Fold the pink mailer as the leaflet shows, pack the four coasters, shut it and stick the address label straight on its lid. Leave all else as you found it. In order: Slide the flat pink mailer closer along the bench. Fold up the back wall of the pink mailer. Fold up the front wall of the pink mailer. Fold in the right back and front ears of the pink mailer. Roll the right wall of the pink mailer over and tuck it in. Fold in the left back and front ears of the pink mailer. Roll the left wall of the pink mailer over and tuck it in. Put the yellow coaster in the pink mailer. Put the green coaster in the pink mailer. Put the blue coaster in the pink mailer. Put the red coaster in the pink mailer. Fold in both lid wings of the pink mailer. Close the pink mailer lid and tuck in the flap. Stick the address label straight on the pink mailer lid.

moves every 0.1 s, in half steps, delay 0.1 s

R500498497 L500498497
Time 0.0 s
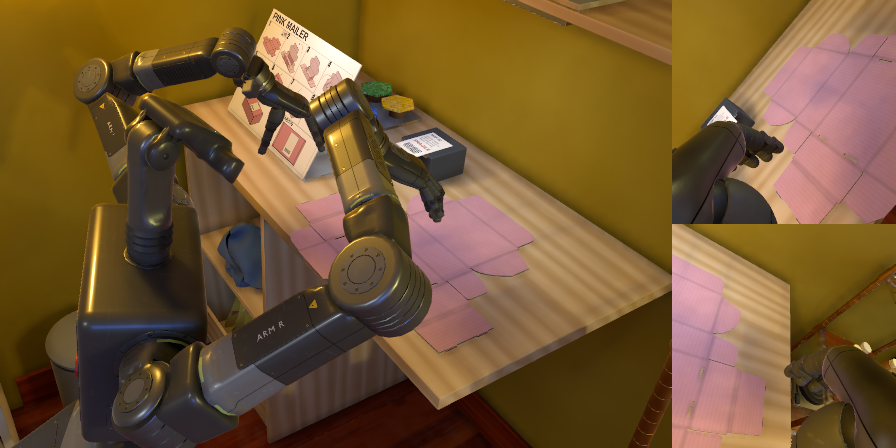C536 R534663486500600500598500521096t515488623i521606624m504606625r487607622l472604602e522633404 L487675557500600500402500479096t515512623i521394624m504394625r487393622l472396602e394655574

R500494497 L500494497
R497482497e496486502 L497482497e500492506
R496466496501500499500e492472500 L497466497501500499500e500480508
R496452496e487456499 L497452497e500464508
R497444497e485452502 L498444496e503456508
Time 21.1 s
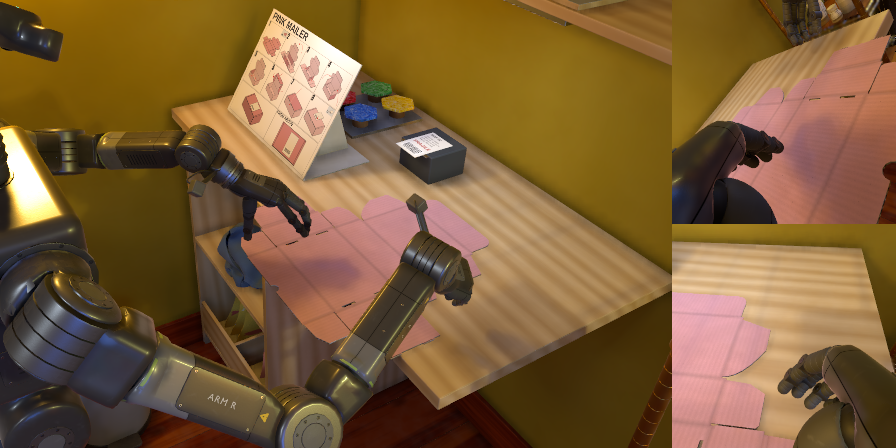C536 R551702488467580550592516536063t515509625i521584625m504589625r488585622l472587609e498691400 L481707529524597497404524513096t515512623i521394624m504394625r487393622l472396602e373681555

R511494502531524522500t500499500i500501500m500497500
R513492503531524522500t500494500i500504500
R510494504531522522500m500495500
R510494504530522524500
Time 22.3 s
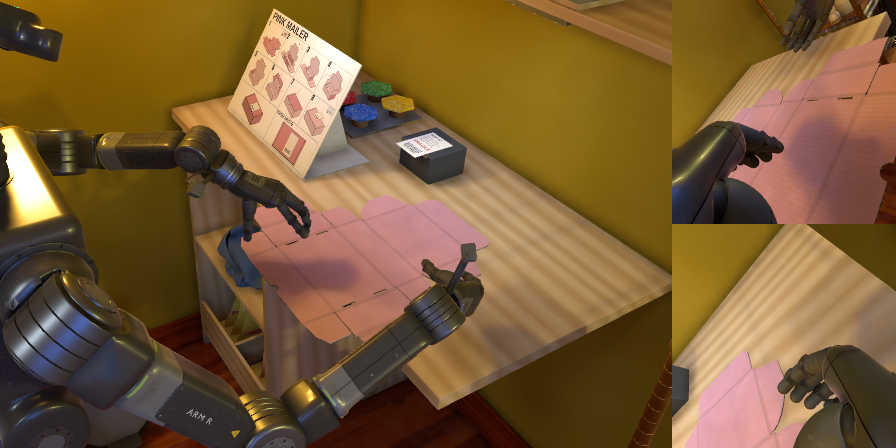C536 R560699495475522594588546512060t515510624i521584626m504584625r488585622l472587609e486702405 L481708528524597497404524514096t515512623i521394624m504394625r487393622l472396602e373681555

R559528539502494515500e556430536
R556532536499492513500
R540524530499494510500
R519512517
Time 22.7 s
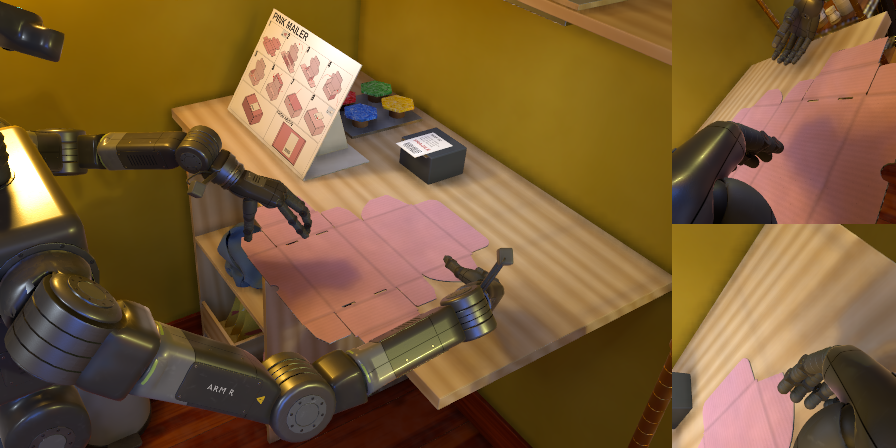C536 R571705503469516594582555518060t515510624i521584626m504584625r488585622l472587609e495690413 L482708528524597497404524514096t515512623i521394624m504394625r487393622l472396602e373681555

hold
hold
hold
hold
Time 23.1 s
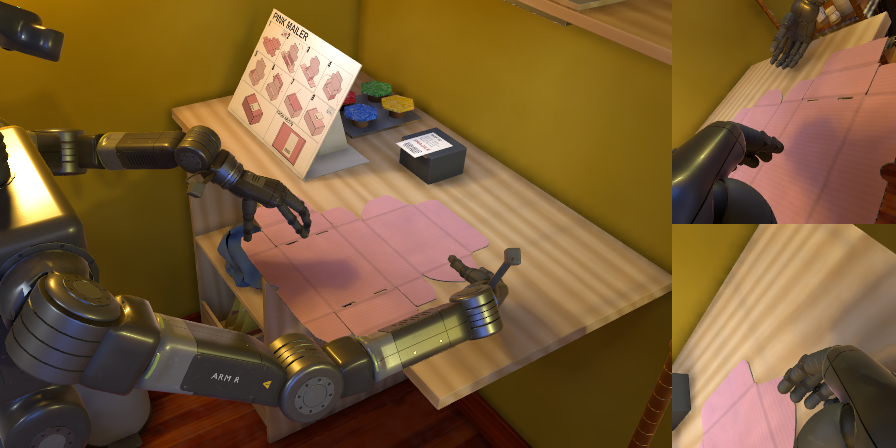C536 R572705504468516593581556518060t515510624i521584626m504584625r488585622l472587609e498685416 L481708528524597497404524514096t515512623i521394624m504394625r487393622l472396602e372681555

hold
hold
L501500499
hold
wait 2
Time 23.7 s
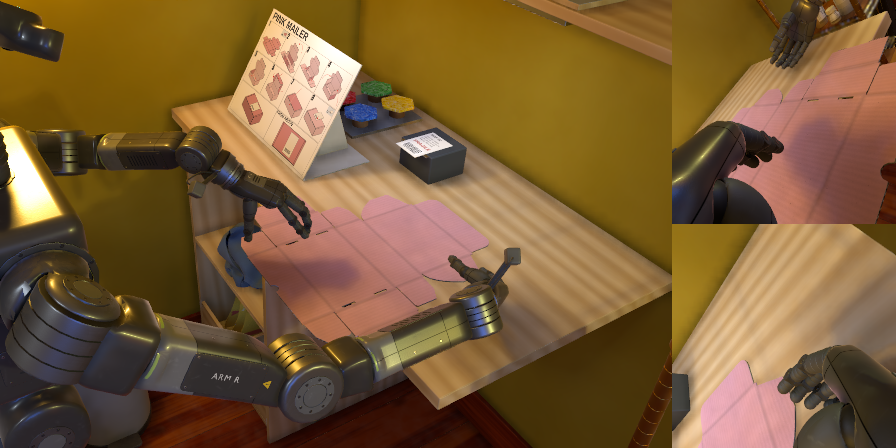C536 R572706504468516593581556518060t515510624i521584626m504584625r488585622l472587609e498685416 L482708529524597497404524513096t515512623i521394624m504394625r487393622l472396602e373681555

hold
Lt517492502i501493497m500497500
Lt548461497i502480490m500484497r499492498l499498499
Lt559431479i504471482m501468489r498479491l496494496
Lt536413460i505470476m501467486r497474486l492488490
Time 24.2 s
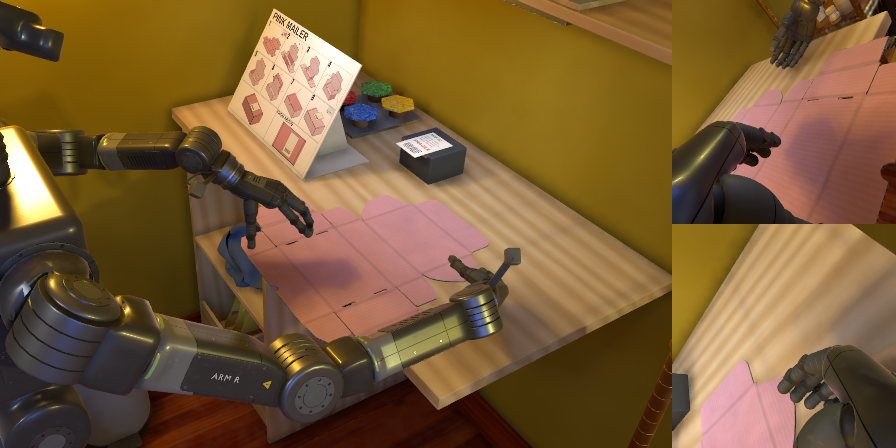C536 R572706504468516593581556518060t515510624i521584626m504584625r488585622l472587609e498685416 L482708529524597497404524514093t551490624i522382619m504383624r487388620l471394602e373681555

Lt494420455m501472481r496474481l491486488
Lt478450470m500486489l492487487
Lt482480489m500492492r498491491
Lt490494499r499496496
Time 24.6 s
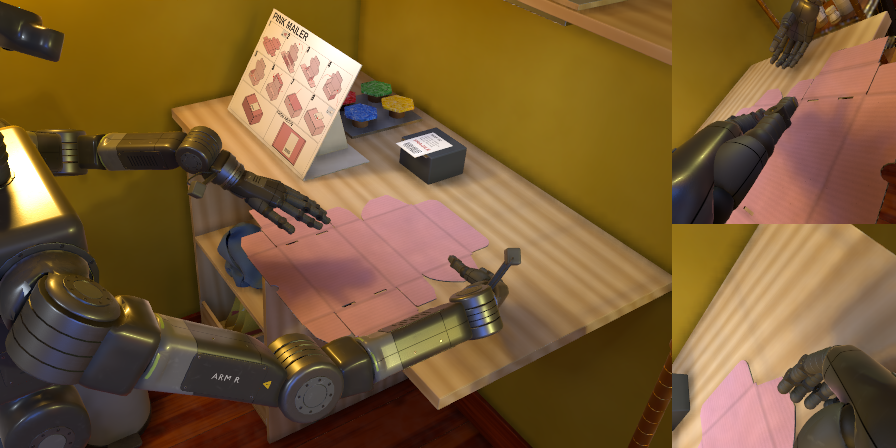C536 R572706504468516593581556518060t515510624i521584626m504584625r488585622l472587609e498685416 L482708529524597497404524514030t562399575i526360601m504349605r483358601l461379589e373681555

L500504500501502499500t495498499l499498498
L510532509510512495500r500499499e501500499
L524564518518520489500t497498500e504508496
L533588526523528486500t493497500e509514492
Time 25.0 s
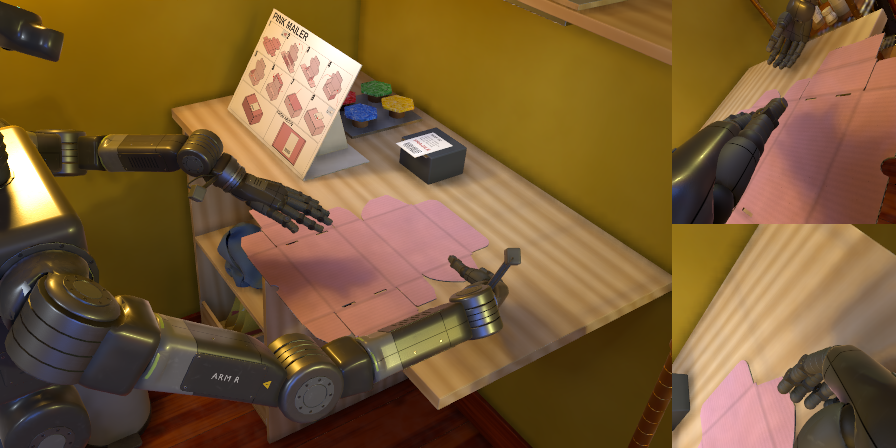C536 R572706504468516593581556518060t515510624i521584626m504584625r488585622l472587609e498685416 L484713530527596500406526521028t556396574i526360601m504347602r482355598l460377585e373682555

L533592526523528486500t496498500l500500499
L524584521519520488500t499500500i500497496
L515574513514512491500t501501500
L506560505511506488500t502501500
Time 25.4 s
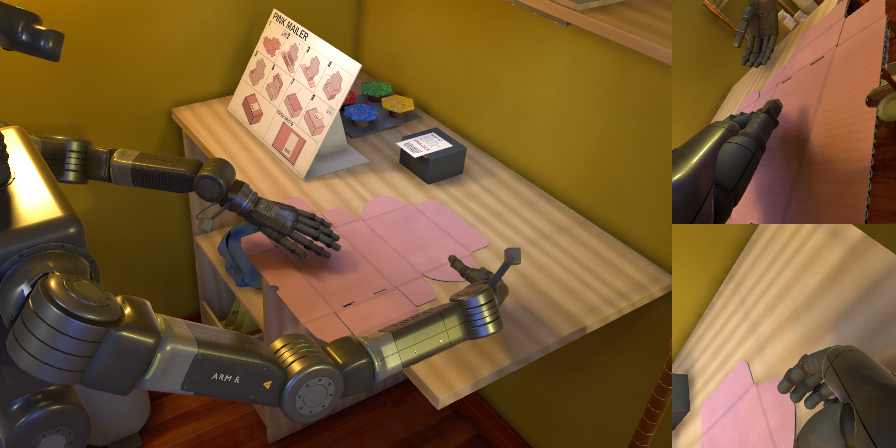C536 R572706504468516593581556518060t515510624i521584626m504584625r488585622l472587609e498685416 L489730535535594508412530537027t552395574i526360601m504347602r482355598l460377585e375685553

L504542504512502484500t503501500
L506526502516500476500l500500501
L507516504519500469500i501498497
L509514505522500466500i501498497
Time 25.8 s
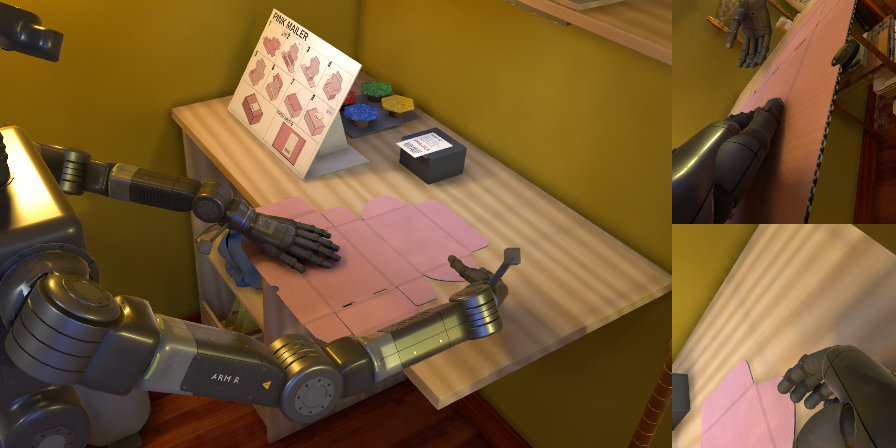C536 R572706504468516593581556518060t515510624i521584626m504584625r488585622l472587609e498685416 L491735536546588513417537541028t554395573i526358599m504347602r482355598l460377585e374689551

R500498503 L509512505524500467500
R493498520500498500500 L504508504517498481500t502502502i502498496l500500499
R485498538501496501500 Lt502502502i502498496
R479500551501496501500 Lt503502502i502499496l500500499
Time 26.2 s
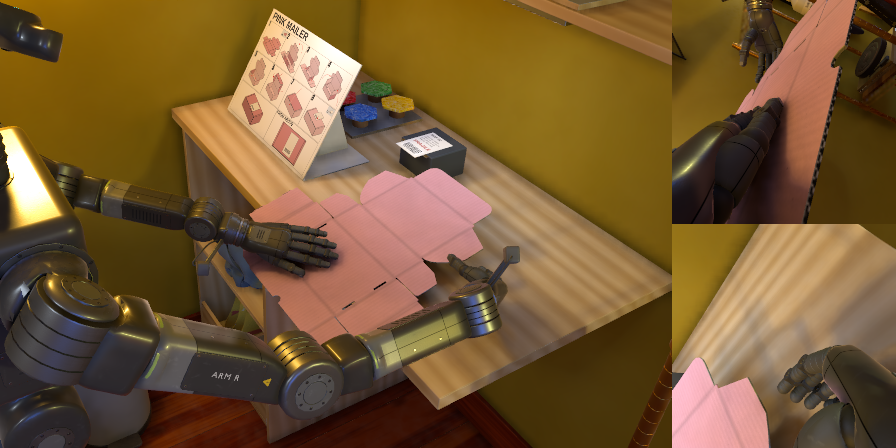C536 R571705506468516593581556518060t515510624i521584626m504584625r488585622l472587609e498685417 L493736537561576523424547545028t554395573i526357598m504347602r482355598l460377585e370695546

R479502554501496501500 Li503499496
R478500555 L500502500t503502502i502501498
R478500552501496501500 Li501502500
R478500552 Lt503502502i501501500
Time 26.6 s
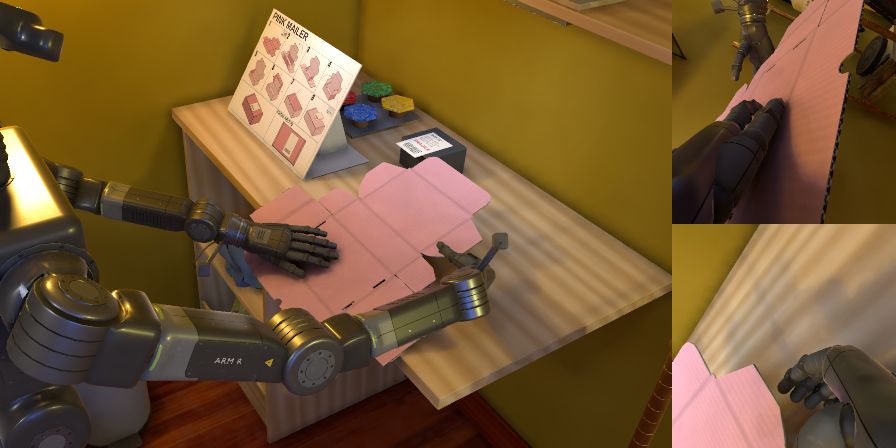C536 R568706517465515593580557521060t515510624i521584626m504584625r488585622l472587609e497680424 L493736537561576523424547545030t555396574i528356594m504346602r482355598l460377585e370695545

R480500549501496501500 L499502499500500503500t504502501
R486496533 L497500497494500513500i500500501
R494490513 L493500496489500525500t504503501
R497488500 L490498494484500534500i500501502
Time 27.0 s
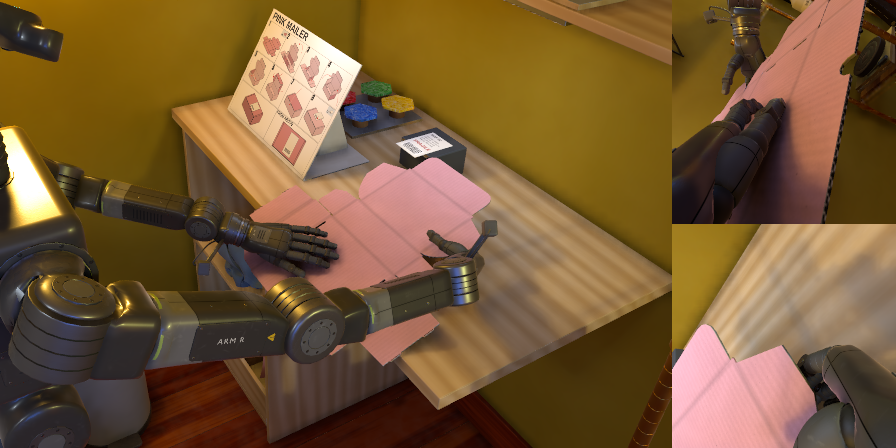C536 R564706525463514592579557523060t515510624i521584626m504584625r488585622l472587609e498673432 L493736537558579521423546544030t556396574i528356594m504346601r482355598l460377585e370695546

R500488497 L488498492481500537500t502502501i499501502
R500488497 L488500492479500535500t502501501i499501503
R500488497 L490502491476498533500t499499500m501503504
Ri500499500 L491508489472496526500t497498499m501504505
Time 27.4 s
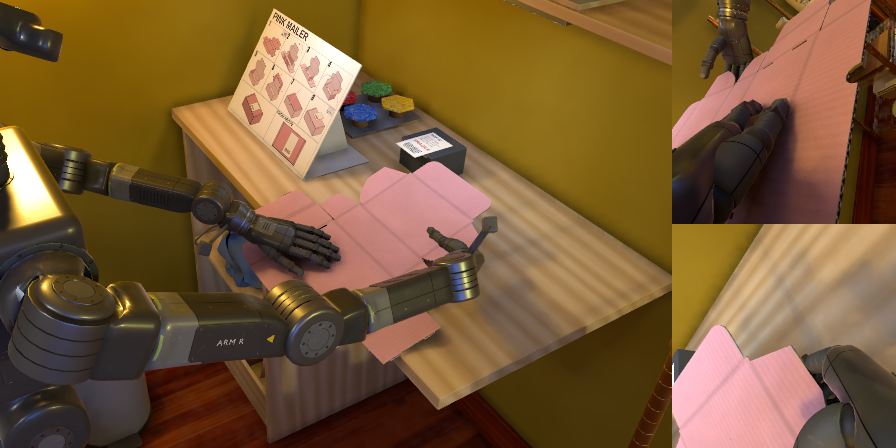C536 R564704525463514592579557523060t515510624i521585626m504584625r488585622l472587609e497674431 L490736536542590510415535539034t559398576i527354593m503344598r482354597l460377585e374688551

R498490496501500499500 L492512485470496522500i500502503
R494474492505498494500 L494512489478496515500i500502504
R485454487509496490500 L495512493i500503504m501506507
R472446478515496484500 Li500504505m501507508
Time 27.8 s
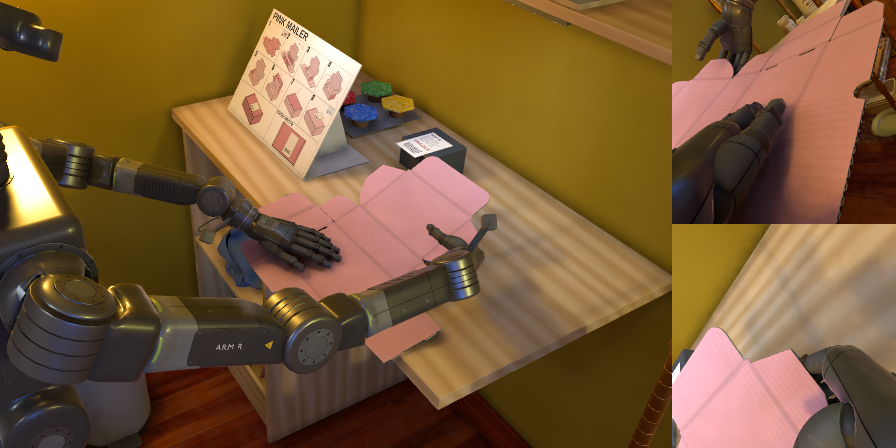C536 R563701525463513592580555524060t515510624i521585625m504584625r488585622l472587609e497676430 L489736533535594495412535532033t556396575i527355595m504343597r482352594l460377585e375686553

R461448471517496481500i501499500 Lm501508509r500504505l500500501
R454452467517496478500 L497514497501500511500m501508510r500505506l500499500
R456454469517494478500e475556453 Li499502503m501508510l500500501
R469470478512496484500i500496500e487534464 Lm501510511r499506507
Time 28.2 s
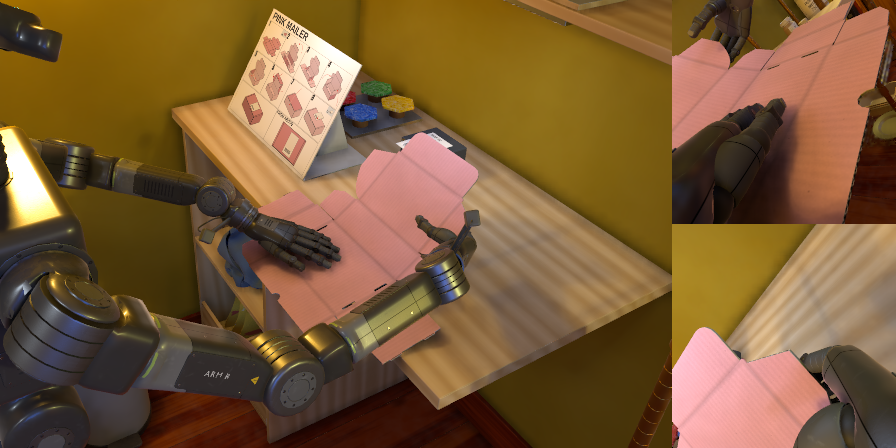C536 R557692520462509592585542531061t515510624i521586625m504584625r488585622l472587609e491690423 L489736533536593495412536531032t556396575i528356596m505343598r483352594l460376584e375686552

Li499502502m500508509r499507507
R497496497 Li499502503m500508509r499507508
Ri500496500 Li499503503m501510510
Li499502501m501510510r499506507
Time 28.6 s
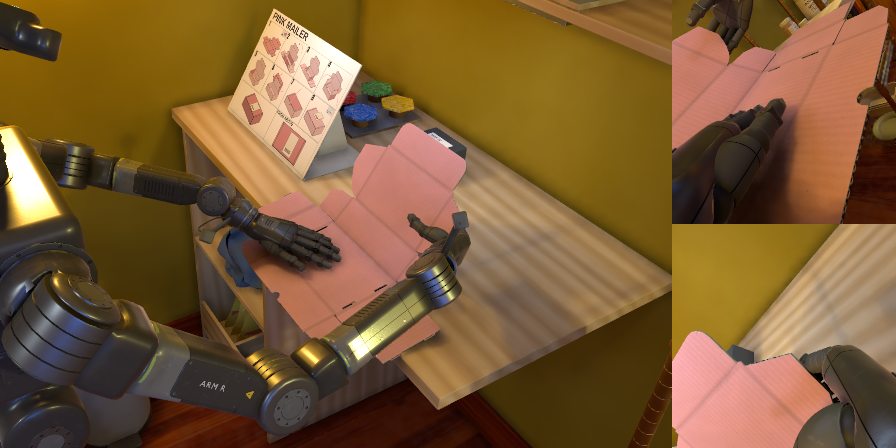C536 R554690518461507592587537533060t515509624i521585625m504584625r488585622l472587609e489694418 L489735533536593494412536532031t556396575i527357598m504345600r482354596l460377585e375686552

R490492491505498494500t500494500i500502500m500506500r500506500l501503500e498510485 Li499500500m501511511r499507507
R470484476514494481500t500488500i500510500m500511500r500511500l500508498e490528457 Li499502501
R450478463522492469500t500484500i501517500m500516500r500516500l500511496e485542433
R439474457525490466500t500484499i501517499m500516500r500515500l500513494e475546435
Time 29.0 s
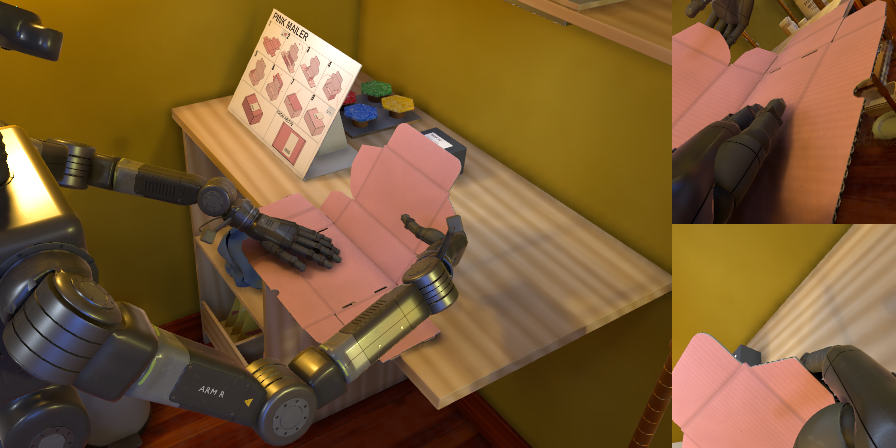C536 R551688515460505591588529537077t515501625i521593625m504593626r488593622l472593608e489696415 L490736533535593494412535532030t556396575i527357597m504346601r482356598l460377585e376686552

R441476458516488466500t500490498i501511497r500511500l500508496e473536452 Li499503503m501510510
R451480462500484467500i500508497l499506497e485520465
R461482465485482468500 Lm501510510r500505505
R465486467476482470500 Lr500505505
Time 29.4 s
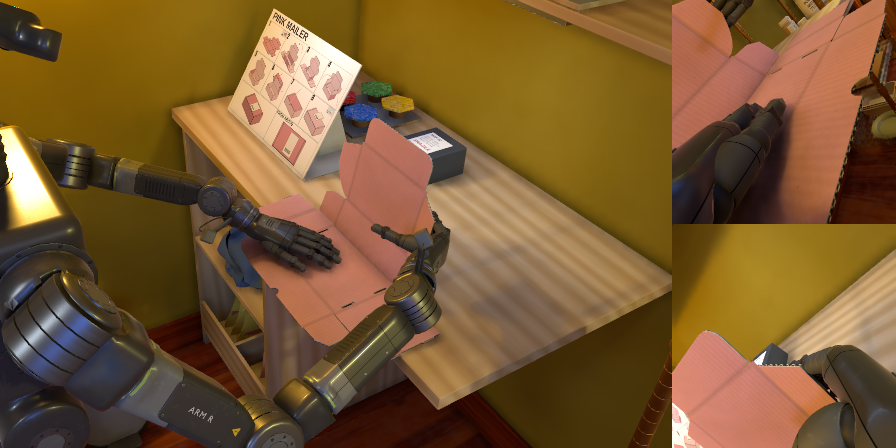C536 R540684508454509588589507546096t515488623i521609623m504606626r487607622l472604603e485703405 L490736533535594495412535531029t556396575i526358597m504347602r482357599l460377585e376686552

R465486467473484470500i501500500
R465486467470484471500i501498501
R465486467470484471500i500496501 Lr500503503
R466486469471482472500i500495501 Lm501508509
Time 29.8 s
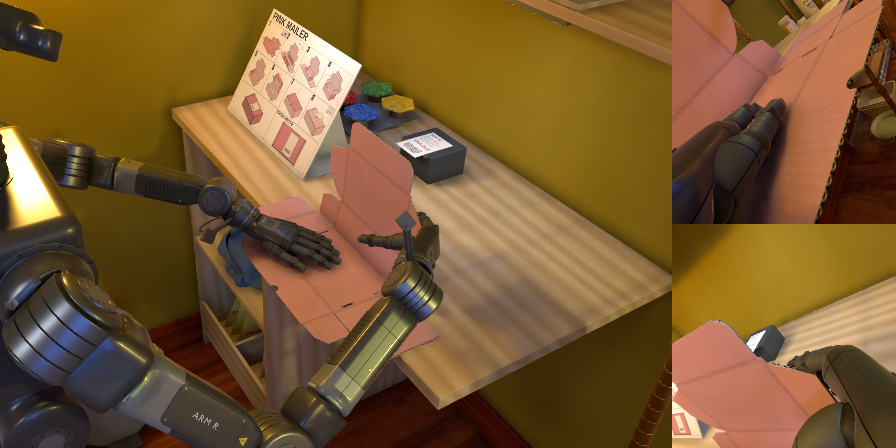C536 R534683501449533579584499554096t515488623i522612622m504606626r488607622l471604602e489701397 L490736533535594494412535532029t556396575i526358597m504348603r482358600l460377585e376686552

R467492471476484470500i500495501 Li500502503r500502503
R473502476481484464500i500496502 Lm501508508r501502502
R476512479486484461500i500493503m500499500 Lm501509509r500500501
R480516480491484459500i500492503 Li500501502
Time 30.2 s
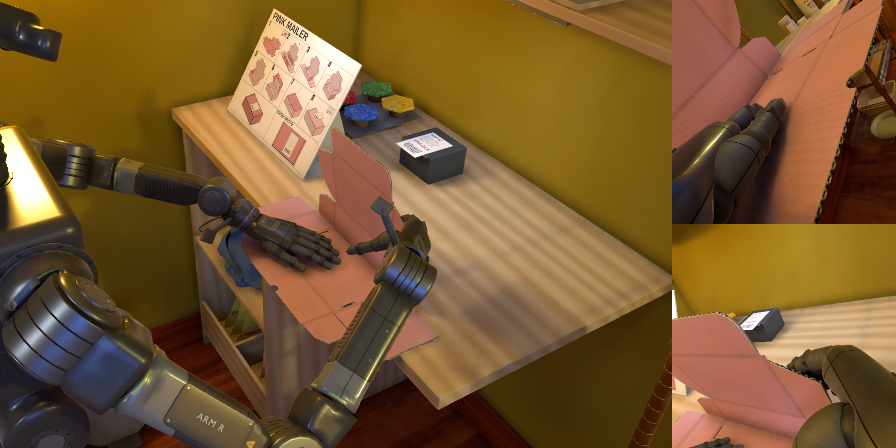C536 R528683496451555568577491563096t515488623i521607623m504607625r488607622l471604602e493697391 L490736533535594494412535531029t556396575i527357597m504347603r482357600l460377585e376686552

R481518483493484459500i499492502 Lm501508508r500500501
R481520483493486459500i499494501 Lm501507507r501504504
R481520483493486459500i499495501 Li500501501r500500499
R479520481493486459500i500495501 Li500502502
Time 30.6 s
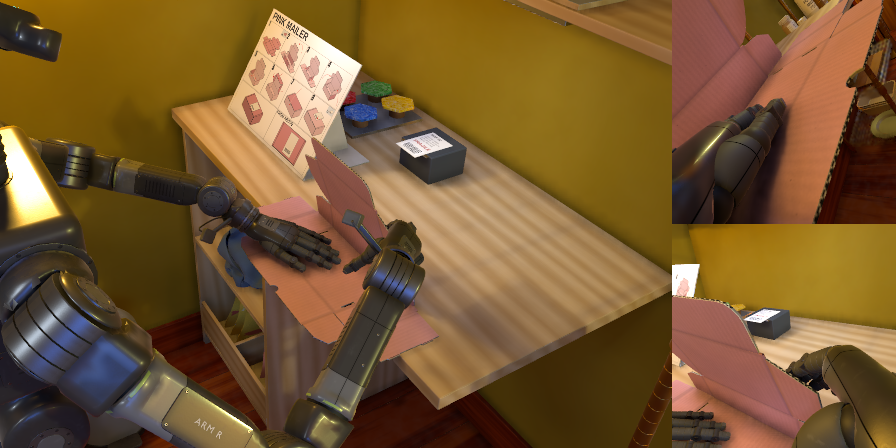C536 R525687492462570560566475571096t515488623i521600625m504606625r488607622l471604602e493697386 L489736533535594494412535531030t556396575i527356597m505347603r483357601l460377585e376686552

R485522487492482461500i499494502 Lr500499498
R494524492491476465500 Li500501501m500507507r500499497
R503526500488472471500 Lr500499497
R509528502487470472500i500498500 Lr500499497
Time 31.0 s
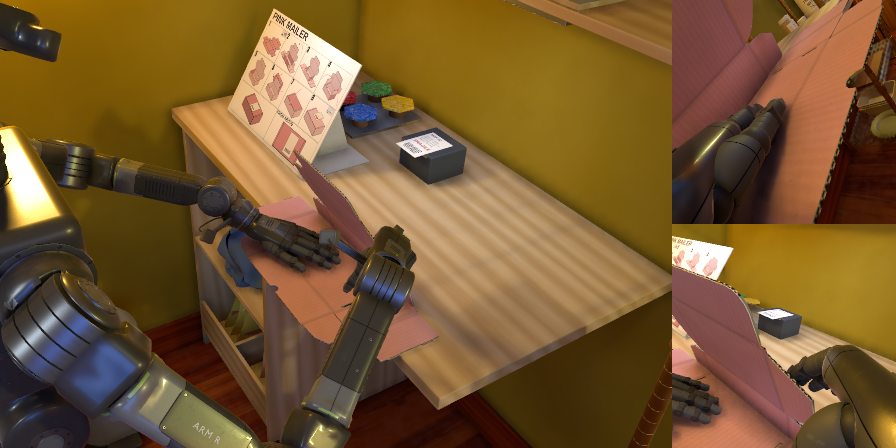C536 R524692489473581552548464580096t515488623i520597627m504606625r488607622l471604602e493696382 L489736533535594495411534531030t556396575i527356597m505347602r483357600l460377585e376686552

R512528505487468475500 Li499502502r500499496
R512530505487466472500i501500500
R512530505486468474500i501500500
R510530506487468472500i501500500 Lr500500499
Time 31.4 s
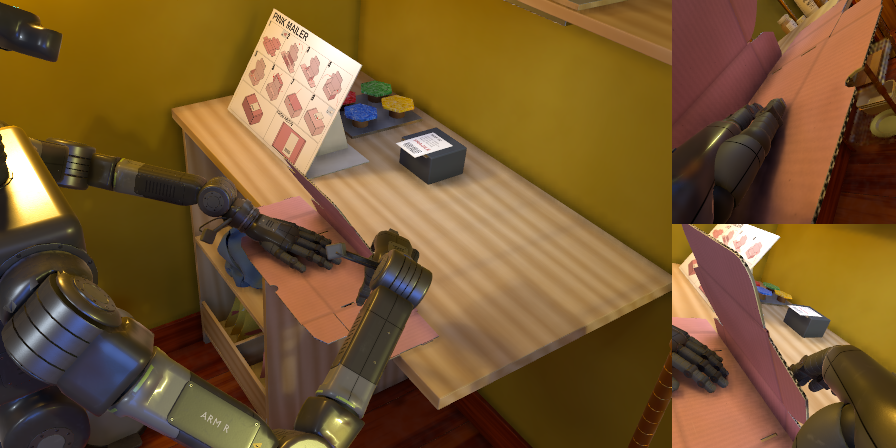C536 R526698490478589540524465590096t515488623i520598626m504606625r488607622l471604602e497693385 L489736533534594495411534531030t556396575i526356596m504346601r483356597l460377585e376686552

R512528508486468474500 Li500503503r500499501
R515528513484466475500 Lr500499501
R518528519482466478500
R521528524480466480500 Li500503504
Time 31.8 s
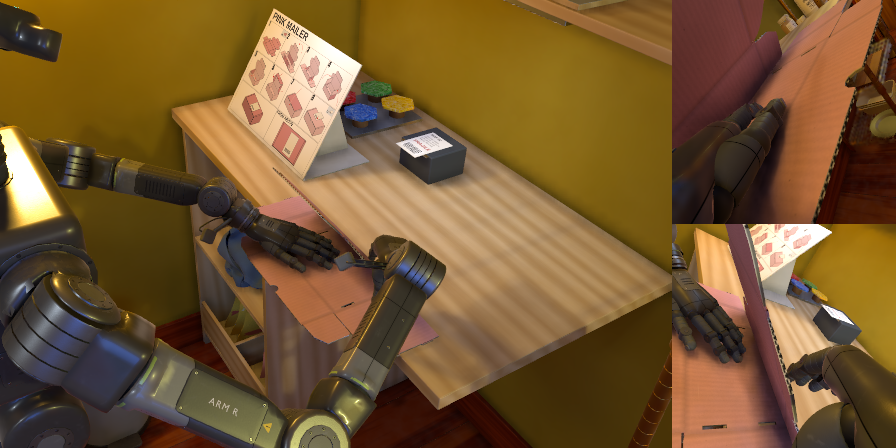C536 R529704491486595528499472596096t515488623i521599626m504606625r488607622l471604602e500689391 L489736533534594494411534531030t556396575i526356596m504346601r482355597l460377585e376686552

R523526526479466481500
R524526527479466481500i500498501 Lm500509509
R517524523478466483500
R507520517473470482500i500497500 Li500504504
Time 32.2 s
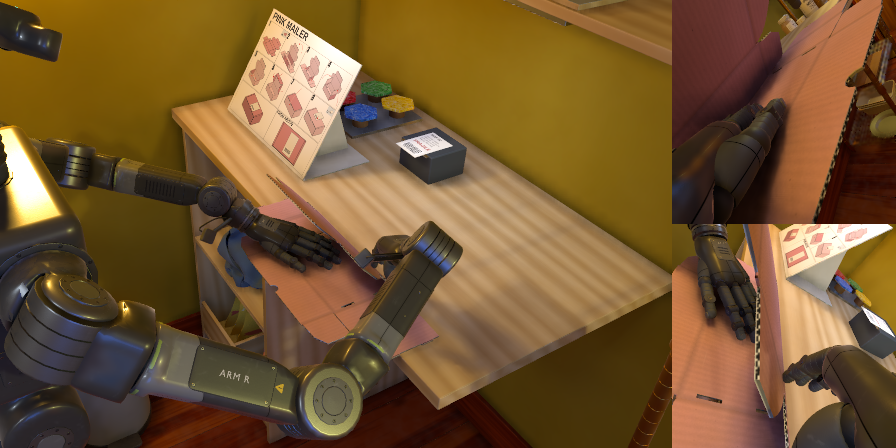C536 R534709496493599513475486596096t515488623i521599626m504606625r488607622l471604602e504681403 L489736533534594494411534531030t556396575i527356596m504346602r482355597l460377585e376686552

R509512508476478484500 L494510500
R528504501485488490500i501499500
R546500490
R555496480
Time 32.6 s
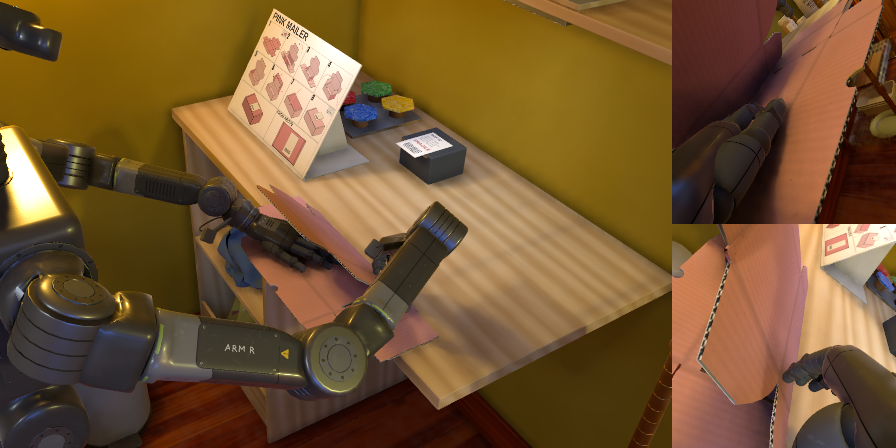C536 R537711497500600500462500593096t515488623i520599626m504606625r488607622l471604602e505674413 L489736533534594494411534531030t556396575i527356596m504347602r482355597l460377585e376686552

R557496460i501497501
R562496437i501496501
R565496418
R567496413 Li500504504
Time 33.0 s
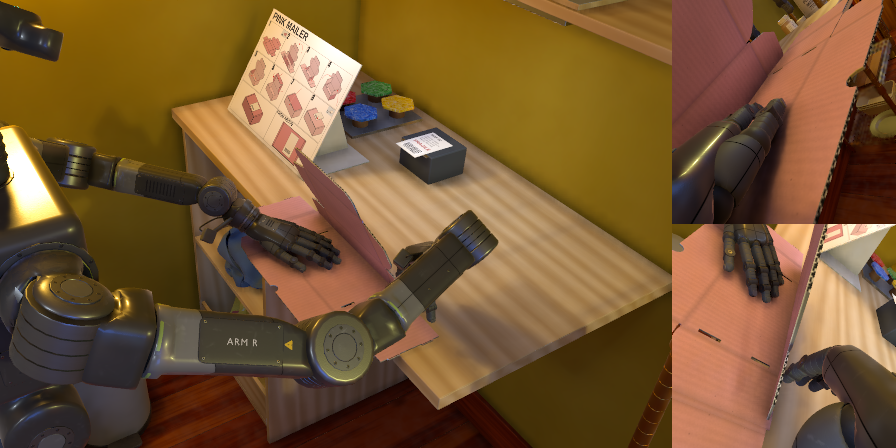C536 R549711489500600500462500593096t515488623i521598626m504606625r488607622l471604602e507670414 L490736533534594494412534531030t556396575i527356596m505347602r482355597l460377585e376686552

R553498429
R529496461i500502500 Li500504505
R508496488i500508498
Ri500508498 Lm500508508
